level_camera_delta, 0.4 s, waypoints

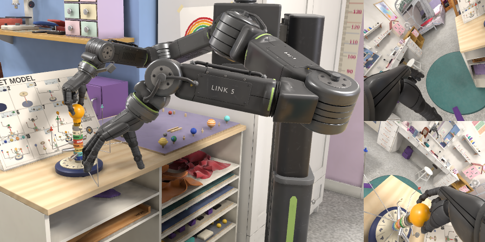R -320 329 1272, 0 100 0, -76 0 -65, 18, tips -6 17 104, 30 58 105, 5 38 59, -8 35 52, -18 34 48. L -124 309 776, 0 100 0, 100 0 3, 81, tips 13 10 103, 18 -89 104, 3 -90 105, -11 -90 102, -24 -88 86. Base. Camera 525, 1 27 96, 100 -2 0

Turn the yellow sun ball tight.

R500500500500500500488t512505500i491493498m500500500r500500500l500500500 L500500500500500500500 B500500500
